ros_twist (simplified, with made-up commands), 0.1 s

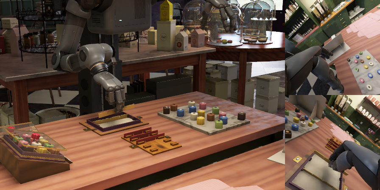R 452 -399 65, 12 5 -99, 98 -17 11, 0, tips 16 40 123, 24 53 125, 6 53 124, -13 42 57. L 605 -33 329, 0 0 -100, -100 0 0, 96, tips 17 13 122, 29 -106 123, 6 -107 125, -18 -107 121. Camera 1509 -1359 506, -67 69 -27, 72 70 -1

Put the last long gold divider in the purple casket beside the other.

right_twist: {linear: {x: -0.005, y: 0.004, z: -0.031}, angular: {x: 0.00, y: 0.00, z: 0.00}}
right_gripper: {position: 0.000}
right_thumb: {thumb_x: 0.000, thumb_y: 0.000, thumb_z: 0.000}
right_index: {index_x: 0.000, index_y: 0.000, index_z: 0.000}
right_middle: {middle_x: 0.000, middle_y: 0.000, middle_z: 0.000}
right_ring: {ring_x: 0.000, ring_y: 0.000, ring_z: 0.000}
left_twist: {linear: {x: 0.000, y: 0.001, z: 0.000}, angular: {x: 0.00, y: 0.00, z: 0.00}}
left_gripper: {position: 0.096}
left_thumb: {thumb_x: 0.000, thumb_y: 0.000, thumb_z: 0.000}
left_index: {index_x: 0.000, index_y: 0.000, index_z: 0.000}
left_middle: {middle_x: 0.000, middle_y: 0.000, middle_z: 0.000}
left_ring: {ring_x: 0.000, ring_y: 0.000, ring_z: 0.000}
